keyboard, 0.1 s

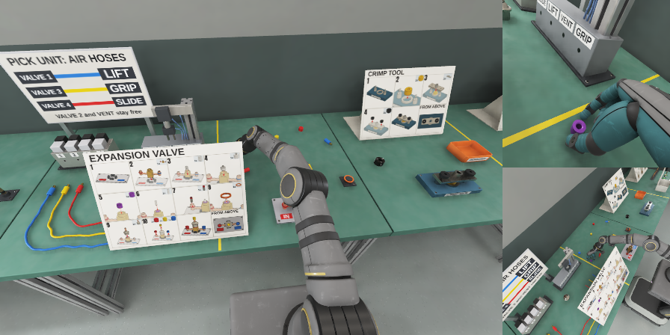R -110 641 628, -32 91 -25, -61 1 79, 14, tips 13 20 105, 13 58 105, 6 36 62. Base. Camera 656, 0 72 69, 100 0 0

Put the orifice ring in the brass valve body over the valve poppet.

> x8 thumb 0 1 0 index 0 -1 0
